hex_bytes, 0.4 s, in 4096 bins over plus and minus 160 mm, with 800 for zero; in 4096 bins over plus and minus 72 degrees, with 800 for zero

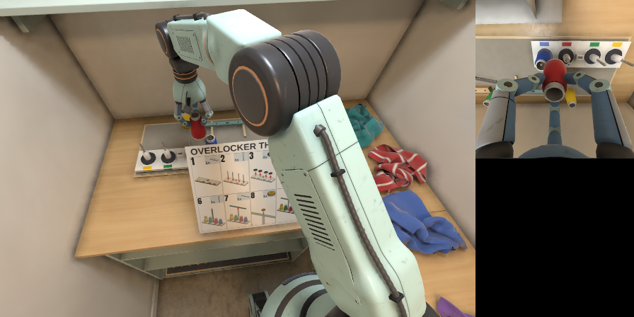R -134 482 503, 1 100 -1, -91 1 41, 35, tips 0 -26 146, 22 12 146, -22 12 146. Base. Camera 707, 0 81 58, 100 0 0

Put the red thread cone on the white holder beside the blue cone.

8E797C8D17F68067C5DC0800800800800800800800800800800800800
